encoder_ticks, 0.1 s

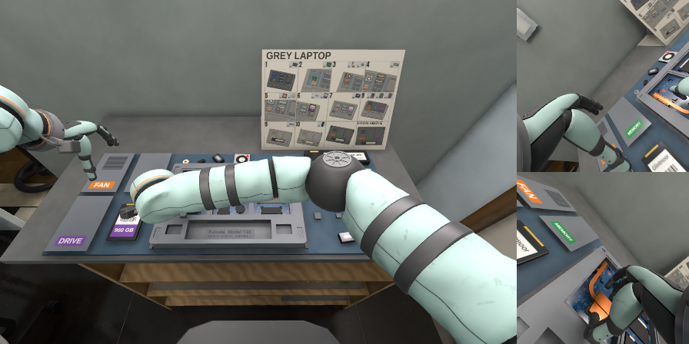R joints 88 -2 -81 76 73 -104 130, 440 184 40, 0 -1 -100, 100 3 0, 30, tips 13 10 91, 13 68 92, 5 36 62. L joints 93 101 -87 127 87 -62 74, 461 334 185, 0 0 -100, -100 0 0, 81, tips 13 10 103, 18 -89 104, 3 -90 105. Torso joints 245. Base. Head 0 43. Camera 139 4 526, 64 0 -77, 0 -100 0
3052,2030,1128,2910,2878,864,3525,30,13,10,91,13,68,92,5,36,62,3105,3201,1054,3494,3034,1342,2891,81,13,10,103,18,-89,104,3,-90,105,245,0,0,2048,2047,2538

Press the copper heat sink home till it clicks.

3053,2027,1128,2908,2877,865,3525,28,13,10,91,13,65,92,5,36,62,3104,3203,1053,3493,3034,1345,2888,81,13,10,103,18,-89,104,3,-90,105,245,0,0,2048,2047,2538
